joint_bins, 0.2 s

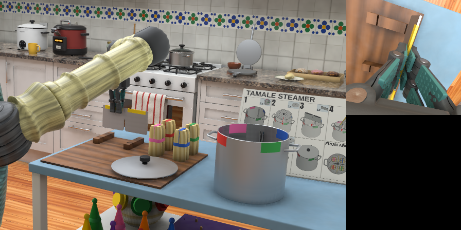R joints 113 9 69 76 -63 -80 -42, 816 130 138, 0 0 -100, 97 22 0, 2. Torso joints 485. Camera -543 -1225 566, 77 60 -23, 63 -78 5

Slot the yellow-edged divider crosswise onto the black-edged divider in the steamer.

137 134 130 130 132 121 132 0 127
